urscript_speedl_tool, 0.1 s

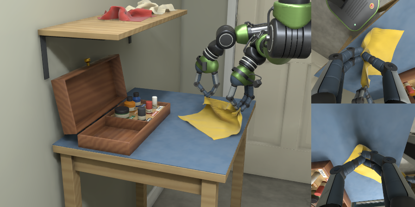R 199 474 1464, 3 100 -4, 93 -4 -36, 0, tips 0 -4 141, 12 5 144, -12 6 145. L 293 474 1312, -5 100 7, -91 -2 -41, 0, tips 0 5 141, 12 -8 145, -12 -7 144. Base. Camera 559, 0 33 94, 100 0 0

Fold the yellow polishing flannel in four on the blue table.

speedl(in_tool([0.019, 0.019, 0.025, -0.01, -0.04, 0.07]), a=5) # right
rq_move(255) # right
set_thumb([0.000, 0.000, 0.000]) # right
set_index([0.000, 0.000, 0.000]) # right
set_middle([0.000, 0.000, 0.000]) # right
speedl(in_tool([0.006, -0.025, 0.024, 0.00, 0.00, 0.00]), a=5) # left
rq_move(255) # left
set_thumb([0.000, 0.000, 0.000]) # left
set_index([0.000, 0.000, 0.000]) # left
set_middle([0.000, 0.000, 0.000]) # left
set_base([0.000, 0.000, 0.00])
